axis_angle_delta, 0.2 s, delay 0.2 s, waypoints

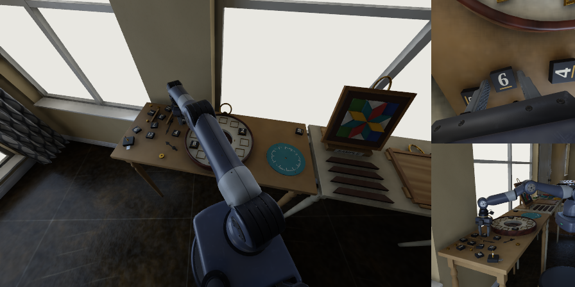R 737 113 18, 0 0 -100, -91 42 0, 54. Base. Camera 11 131 734, 56 -18 -81, -30 -95 0

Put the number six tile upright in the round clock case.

position: 0.0 0.0 -0.2; rotation: 0.15 -0.85 0.50 0.1; gripper: 1.0
